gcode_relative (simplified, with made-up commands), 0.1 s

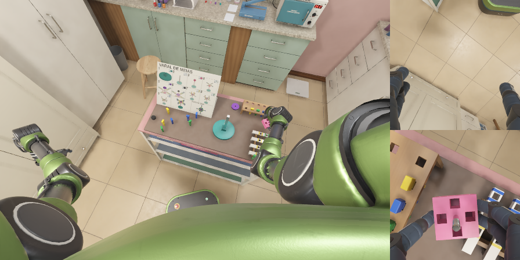R 483 -587 99, 0 -25 -97, -100 -4 1, 52, tips 0 -33 145, 12 36 147, -12 35 146. L 443 592 189, 0 0 -100, -100 0 0, 126, tips 0 75 145, 12 -74 147, -12 -74 147. Base. Camera 96 -15 1020, 43 -10 -90, -22 -98 0

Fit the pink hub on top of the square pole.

T1 G91 G1 X1.0 Y18.9 Z10.7 A0.4 B0.1 C3.7 S37.0
T2 G91 G1 X-0.3 Y0.5 Z-0.2
